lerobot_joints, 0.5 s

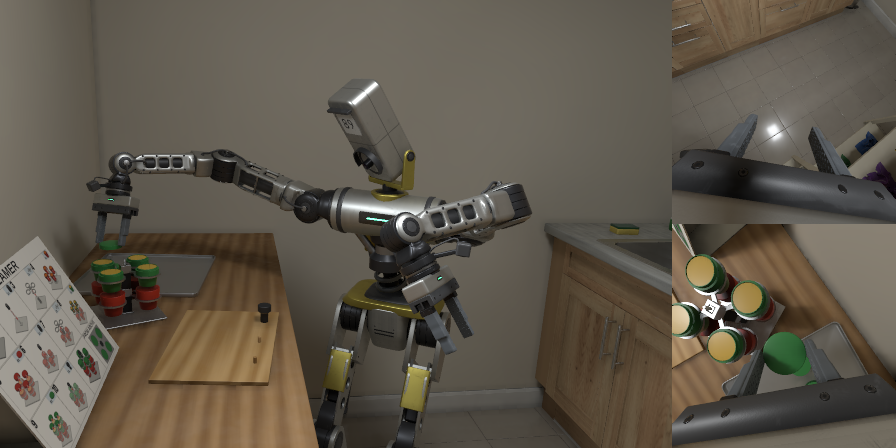R joints 2 108 -11 58 -57 78 -43, 365 -670 165, 33 5 -94, 14 -99 0, 57. L joints 116 25 -119 68 -94 99 114, 572 298 179, 11 58 -81, 98 -19 0, 72. Torso joints 363. Base. Camera 1516 439 607, -90 -36 -24, -38 92 4
{"right_j1.pos": 1.8, "right_j2.pos": 107.8, "right_j3.pos": -10.8, "right_j4.pos": 58.3, "right_j5.pos": -57.2, "right_j6.pos": 77.6, "right_j7.pos": -42.7, "right_grip.pos": 52, "left_j1.pos": 115.9, "left_j2.pos": 24.6, "left_j3.pos": -119.3, "left_j4.pos": 67.7, "left_j5.pos": -94.3, "left_j6.pos": 98.8, "left_j7.pos": 113.5, "left_grip.pos": 65, "t1.pos": 363.1, "forward.pos": 0.0, "left.pos": 0.0, "turn_left.pos": 0.0}

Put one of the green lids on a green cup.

{"right_j1.pos": -41.2, "right_j2.pos": 119.8, "right_j3.pos": 12.3, "right_j4.pos": 32.3, "right_j5.pos": -31.7, "right_j6.pos": 89.1, "right_j7.pos": -78.9, "right_grip.pos": 50, "left_j1.pos": 115.9, "left_j2.pos": 24.6, "left_j3.pos": -119.3, "left_j4.pos": 67.7, "left_j5.pos": -94.3, "left_j6.pos": 98.9, "left_j7.pos": 113.6, "left_grip.pos": 65, "t1.pos": 363.2, "forward.pos": 0.0, "left.pos": 0.0, "turn_left.pos": 0.0}
